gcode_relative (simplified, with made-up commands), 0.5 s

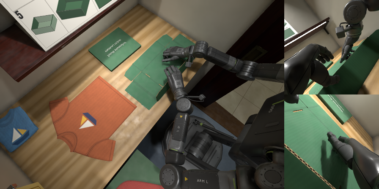R 543 -173 -2, 6 1 -100, 98 21 6, 0, tips 64 96 79, 23 81 105, 5 84 110, -14 78 106, -31 69 91. L 469 -40 94, 53 -41 -74, -59 46 -67, 51, tips 15 -15 124, 21 -80 125, 4 -80 125, -12 -81 122, -28 -83 109. Base. Camera 368 413 857, 19 -31 -93, -76 -64 6

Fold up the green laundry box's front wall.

T2 G91 G1 X-15.4 Y0.1 Z-4.2 A0.0 B0.0 C0.0 S47.3
T2 M100 (thumb) 0.1 1.4 -0.6
